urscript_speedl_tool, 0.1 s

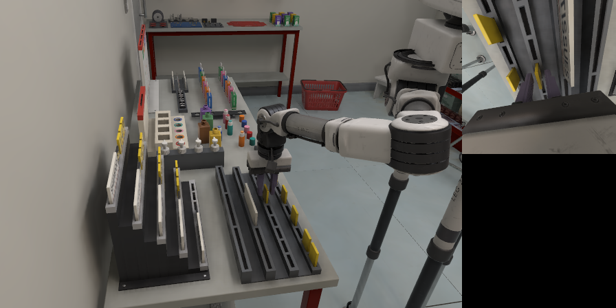R 114 599 801, 0 100 0, -99 0 -17, 24. Base. Camera 656, 1 52 86, 100 -3 0

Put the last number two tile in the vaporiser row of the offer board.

speedl(in_tool([0.006, -0.002, 0.005, 0.00, 0.00, 0.00]), a=5)
rq_move(199)
set_base([0.000, 0.000, 0.00])
